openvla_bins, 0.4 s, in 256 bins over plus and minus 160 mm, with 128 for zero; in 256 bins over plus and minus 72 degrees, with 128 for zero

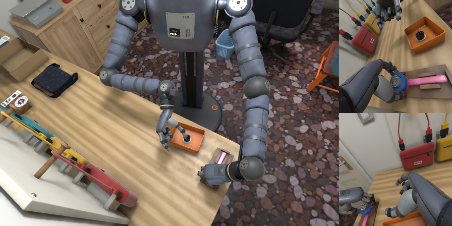R 27 116 791, 58 81 10, -77 59 -26, 49, tips 15 3 124, 15 90 125, 6 43 74, -10 40 66, -21 39 60. L 178 255 795, 11 53 84, 98 8 -18, 52, tips 15 -13 125, 24 -80 125, 7 -80 126, -10 -43 56, -22 -42 51. Base. Camera 871, -12 -52 -84

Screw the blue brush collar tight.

128 128 128 128 128 128 131 128 128 128 128 128 128 128 128 128 128 128 128 128 128 128 128 128 128 123 100 83 180 128 134 128 128 123 128 128 124 128 128 131 132 128 131 131 128 128 128
